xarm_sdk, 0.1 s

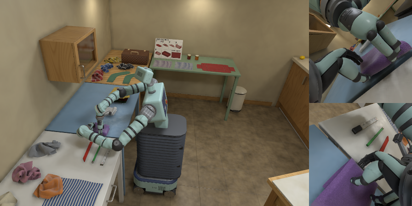R 465 224 41, 1 -35 -94, -2 93 -35, 42, tips 12 12 104, 18 67 105, 4 67 105. L 543 224 41, 1 -44 -90, -2 90 -44, 42, tips 13 -12 105, 18 -67 105, 4 -67 105. Base. Camera -58 1586 1227, 6 -84 -54, -99 -11 5
right.set_servo_cartesian([464.6, 224.1, 40.9, -159.2, -0.1, -178.9])
right.set_gripper_position(445)
right.move_thumb(12.5, 11.9, 104.5)
right.move_index(17.6, 66.6, 105.1)
right.move_middle(3.7, 66.9, 105.3)
left.set_servo_cartesian([542.8, 224.3, 40.5, -154.2, 0.0, -178.9])
left.set_gripper_position(444)
left.move_thumb(12.9, -12.1, 104.6)
left.move_index(17.6, -66.7, 105.1)
left.move_middle(3.6, -66.8, 105.2)
base.move(0.0, 0.0, 0.0)

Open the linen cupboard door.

right.set_servo_cartesian([464.5, 227.8, 51.9, -161.2, -0.1, -178.9])
right.set_gripper_position(442)
right.move_thumb(12.4, 11.5, 104.6)
right.move_index(17.7, 66.3, 105.1)
right.move_middle(3.5, 67.2, 105.0)
left.set_servo_cartesian([543.0, 229.2, 50.7, -154.2, 0.0, -179.0])
left.set_gripper_position(445)
left.move_thumb(12.8, -12.2, 104.6)
left.move_index(17.7, -66.9, 105.2)
left.move_middle(3.4, -67.3, 105.4)
